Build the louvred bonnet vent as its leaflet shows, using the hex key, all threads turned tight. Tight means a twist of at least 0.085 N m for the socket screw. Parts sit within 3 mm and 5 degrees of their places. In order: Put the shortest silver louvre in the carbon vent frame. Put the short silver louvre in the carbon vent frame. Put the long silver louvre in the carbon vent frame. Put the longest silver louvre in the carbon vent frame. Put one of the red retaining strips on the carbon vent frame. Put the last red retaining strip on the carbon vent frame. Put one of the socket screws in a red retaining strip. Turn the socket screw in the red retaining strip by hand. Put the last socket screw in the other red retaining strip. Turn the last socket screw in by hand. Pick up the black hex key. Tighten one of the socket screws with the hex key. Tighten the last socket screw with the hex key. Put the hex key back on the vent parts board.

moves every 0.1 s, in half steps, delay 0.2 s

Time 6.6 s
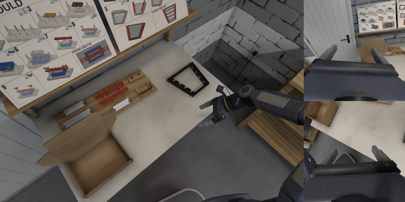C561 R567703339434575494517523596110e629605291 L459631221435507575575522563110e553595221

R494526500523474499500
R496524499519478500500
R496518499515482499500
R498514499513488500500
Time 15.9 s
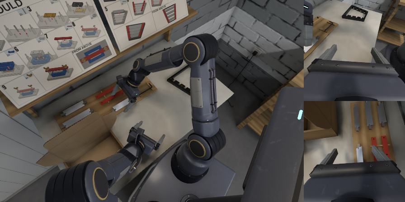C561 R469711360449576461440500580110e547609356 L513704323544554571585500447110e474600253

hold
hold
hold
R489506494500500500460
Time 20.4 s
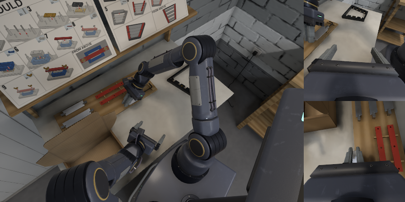C561 R481720365451576458439505579011e550614361 L513704323544554571585500447110e474601253

R602488529493498496500
R601488526493496496500
R600490528495498496500
R600494528495498496500
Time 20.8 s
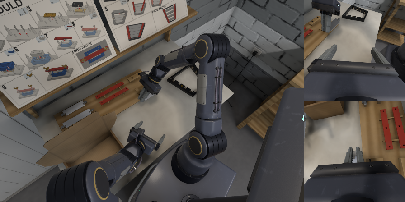C561 R505718372454575453438510578011e560612360 L513704323544554571585500447110e474601253

R598498528495498496500
R601502526495498496500
R600504528495498496500
R603506527495498496500
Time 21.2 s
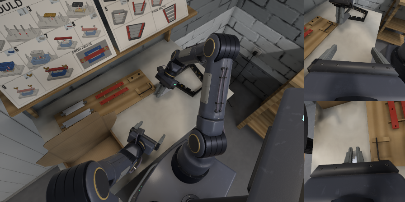C561 R523718378456575451438514577011e567612361 L513704323544554571585500447110e474601253

R602508529495498496500
R600506528495498496500
R600506528495498496500
R599506526495498496500e517530520
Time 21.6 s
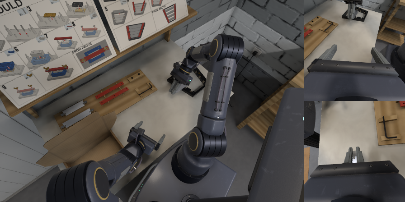C561 R544719384458574447437519575011e573617364 L513704323544554571585500447110e474601253

R595508525495498496500
R577512521497498497500
R560518515497498497500
R532516506
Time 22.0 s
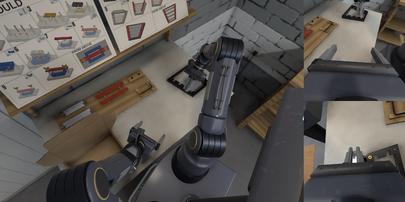C561 R564722390461573444437523574011e577623368 L513704323544554571585500447110e474601253

R512514502
hold
hold
hold
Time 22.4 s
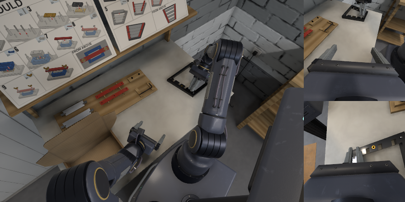C561 R568725392462572443436524573011e578627370 L513704323544554571585500447110e474601253

hold
R501498498
R501500498
R498502499
R498504499502500501500
hold
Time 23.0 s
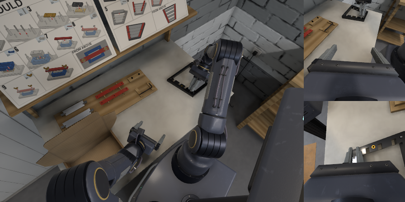C561 R568725392462573443436524573011e578627371 L513704323544554571585500447110e474601253

R503502499
R503500503
R503500503
R500500500501500498500
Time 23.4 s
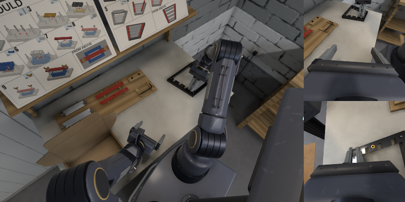C561 R568726393461573443436523573011e578628371 L513704323544554571585500447110e474601253

R501502496503500497500
R501502496503500497500
R501502498508500502500
R498500499513500511500
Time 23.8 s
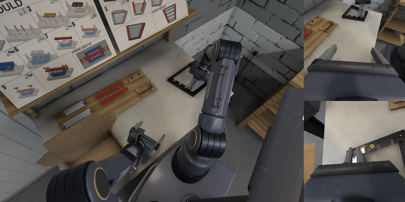C561 R568727393462574445436523574011e578628371 L513704323544554571585500447110e474601253

R501500498522500518500
R501500496526500523500
R504500495520500521500
R503498497508500513500
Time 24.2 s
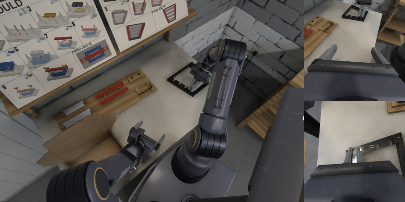C561 R568727393454576454435505576011e582625368 L513704323544554571585500447110e474601253

R501498498498500508500
R501498498494500506500
R501498496
R501498496499500504500
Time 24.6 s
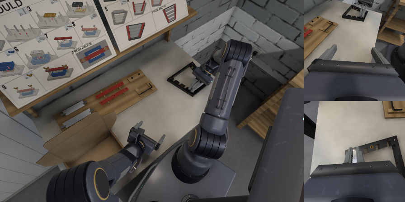C561 R568727393447572455435499576011e585626368 L513704323544554571585500447110e474601253

R501498496499500502500
hold
hold
R499498497500500500510
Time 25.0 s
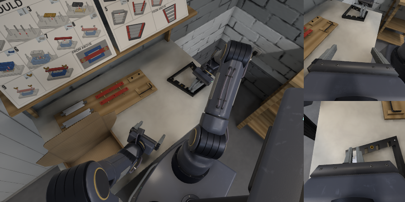C561 R569727392447572455435499576011e586627368 L513704323544554571585500447110e474601253

R499498497500500500504
hold
hold
hold
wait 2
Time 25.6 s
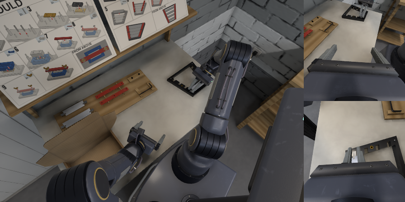C561 R568727392447572455435499576015e585627368 L513704323544554571585500447110e474601253

hold
R501496498
R501492498
R497480497
R490468492
R471466486500500500509
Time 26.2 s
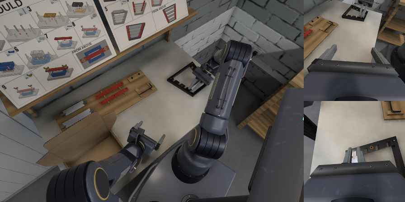C561 R568725392447572455435499576015e585626368 L513704323544554571585500447110e474601253

R444476478
R421486470500502500500
R404492465499502502500
R399498463
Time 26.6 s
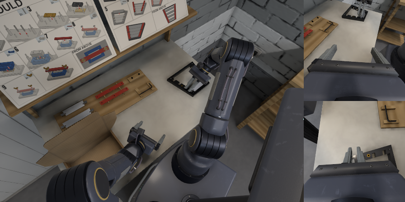C561 R555721387446572455435499576024e582619364 L513704323544554571585500447110e474601253

R399500463
R398498465499502502500
R398498465
R399500463497502501500
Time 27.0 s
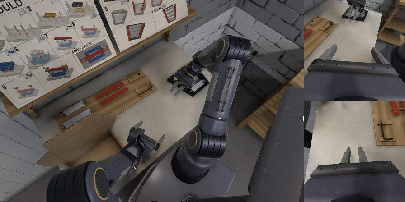C561 R536721381446571455436499577024e576615362 L513704323544554571585500447110e474601253

R399500463e461498504
R396500464499502502500e458500505
R399498463e461502504
R397498462499500502500e460506506
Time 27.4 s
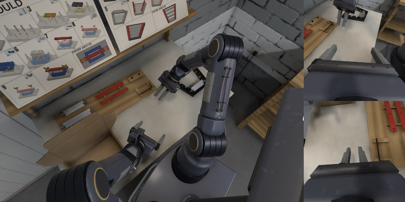C561 R514721373445570455436500577024e568615363 L513704323544554571585500447110e474601253

R399500463499500502500e457510509
R400500465499502502500e455512509
R398498465e451514507
R396498464499502502500e448516506
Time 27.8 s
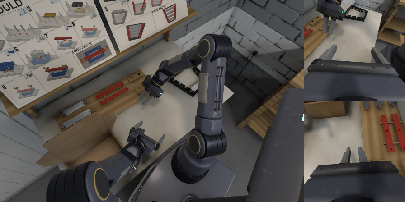C561 R489722365444569454437500578024e559616364 L513705323544555571585500447110e474601253

R395500462e443518507
R399500463499502502500e442518504
R398498465e439520501
R396498464499502502500e434522495
